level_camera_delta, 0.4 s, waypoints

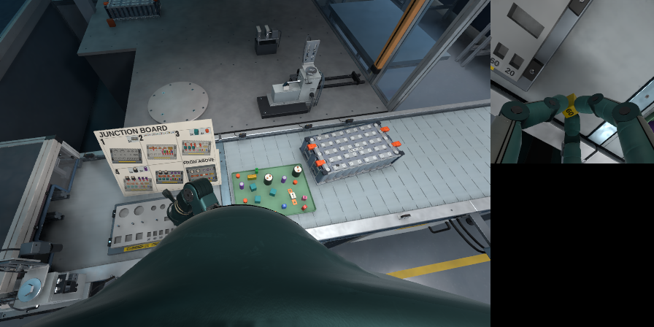R -193 761 193, 2 100 0, 95 -1 31, 10, tips 0 -14 152, 10 6 151, -12 7 152. Base. Camera 843, 0 87 50, 100 0 0

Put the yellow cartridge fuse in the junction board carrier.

R421501480499467501490t500509496i495496497m510492494 B500500500
